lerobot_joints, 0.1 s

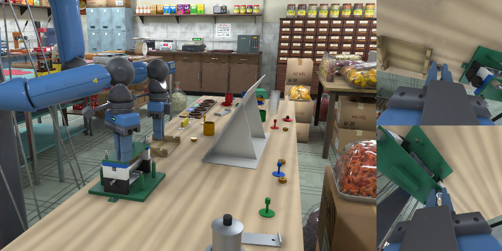R joints -15 -13 116 0 -103 -31, 343 -146 944, 0 0 -100, 71 -70 0, 15. L joints -15 -3 102 0 -99 5, 403 129 917, 0 0 -100, -17 -98 0, 14. Torso joints 829. Base. Camera 545 -972 1273, -3 96 -28, 100 4 1
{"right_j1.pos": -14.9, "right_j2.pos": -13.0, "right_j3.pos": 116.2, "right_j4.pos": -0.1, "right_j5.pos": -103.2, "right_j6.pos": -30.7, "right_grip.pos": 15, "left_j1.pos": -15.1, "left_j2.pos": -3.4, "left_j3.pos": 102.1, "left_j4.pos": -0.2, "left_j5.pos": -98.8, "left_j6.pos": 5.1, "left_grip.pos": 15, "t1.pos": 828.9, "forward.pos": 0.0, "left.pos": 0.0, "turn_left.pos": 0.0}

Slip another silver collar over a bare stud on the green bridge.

{"right_j1.pos": -14.9, "right_j2.pos": -13.1, "right_j3.pos": 116.1, "right_j4.pos": -0.1, "right_j5.pos": -103.1, "right_j6.pos": -30.7, "right_grip.pos": 28, "left_j1.pos": -15.1, "left_j2.pos": -3.4, "left_j3.pos": 102.1, "left_j4.pos": -0.2, "left_j5.pos": -98.8, "left_j6.pos": 5.1, "left_grip.pos": 0, "t1.pos": 828.7, "forward.pos": 0.0, "left.pos": -0.1, "turn_left.pos": 0.0}
